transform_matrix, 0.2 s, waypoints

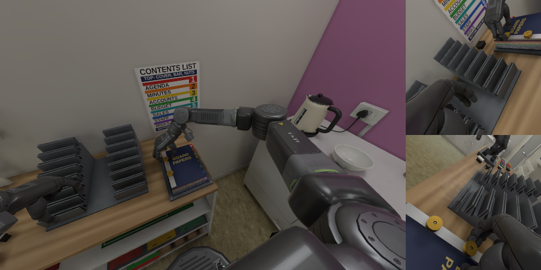R 499 -49 80, 0 0 -100, -1 100 0, 34, tips 16 24 124, 24 73 126, 6 73 126, -10 40 66, -22 39 59. L 378 259 162, 0 0 -100, -86 50 0, 62, tips 15 -8 124, 24 -85 125, 6 -85 125, -10 -41 66, -21 -39 60. Base. Camera 75 -33 577, 67 -31 -67, -41 -91 1
right matrix: -1.000 -0.008 -0.002 0.499 -0.008 1.000 0.004 -0.049 0.002 0.004 -1.000 0.080; gripper: 0.034; thumb: 0.016 0.024 0.124; index: 0.024 0.073 0.126; middle: 0.006 0.073 0.126; ring: -0.010 0.040 0.066; little: -0.022 0.039 0.059
left matrix: -0.502 -0.865 -0.003 0.378 -0.865 0.502 -0.001 0.259 0.003 0.002 -1.000 0.162; gripper: 0.062; thumb: 0.015 -0.008 0.124; index: 0.024 -0.085 0.125; middle: 0.006 -0.085 0.125; ring: -0.010 -0.041 0.066; little: -0.021 -0.039 0.060
base: 0.000 0.000 0.000

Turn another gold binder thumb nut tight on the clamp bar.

right matrix: -1.000 0.005 -0.003 0.505 0.005 1.000 -0.001 -0.025 0.003 -0.001 -1.000 0.080; gripper: 0.031; thumb: 0.015 0.024 0.124; index: 0.024 0.070 0.125; middle: 0.007 0.069 0.126; ring: -0.010 0.040 0.065
left matrix: -0.505 -0.863 0.003 0.380 -0.863 0.505 0.000 0.258 -0.001 -0.002 -1.000 0.163; gripper: 0.061; ring: -0.010 -0.041 0.065; little: -0.021 -0.038 0.059
